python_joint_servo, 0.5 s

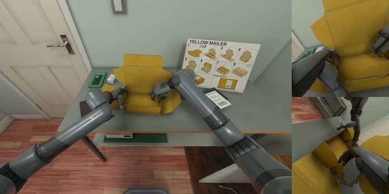R joints 33 29 -26 98 62 -75 -53, 603 -76 38, 27 0 -96, 3 100 1, 40, tips 17 19 123, 26 75 124, 6 75 124, -13 40 67. L joints 16 46 -37 119 20 -58 70, 572 121 42, 12 -39 -91, -99 -11 -8, 96, tips 17 23 117, 30 -115 118, 6 -115 120, -19 -115 116. Torso joints 620. Base. Head 0 47. Camera 128 1 554, 68 0 -73, 0 -100 0
right.servo_j([0.569, 0.507, -0.460, 1.714, 1.085, -1.312, -0.921])
right.gripper.move(0.040)
right.move_thumb(0.017, 0.019, 0.123)
right.move_index(0.026, 0.075, 0.124)
right.move_middle(0.006, 0.075, 0.124)
right.move_ring(-0.013, 0.040, 0.067)
left.servo_j([0.288, 0.800, -0.639, 2.073, 0.355, -1.019, 1.226])
left.gripper.move(0.096)
left.move_thumb(0.017, 0.023, 0.117)
left.move_index(0.030, -0.115, 0.118)
left.move_middle(0.006, -0.115, 0.120)
left.move_ring(-0.019, -0.115, 0.116)
torso.move(0.620)
base.move(0.000, 0.000, 0.000)
head.move(0.000, 0.820)

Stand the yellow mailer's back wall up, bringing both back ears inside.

right.servo_j([0.615, 0.526, -0.429, 1.752, 1.119, -1.379, -0.869])
right.move_index(0.026, 0.074, 0.124)
left.servo_j([0.294, 0.797, -0.645, 2.059, 0.392, -1.017, 1.215])
left.move_thumb(0.018, 0.023, 0.117)
left.move_index(0.030, -0.113, 0.118)
left.move_middle(0.006, -0.108, 0.122)
left.move_ring(-0.019, -0.116, 0.116)
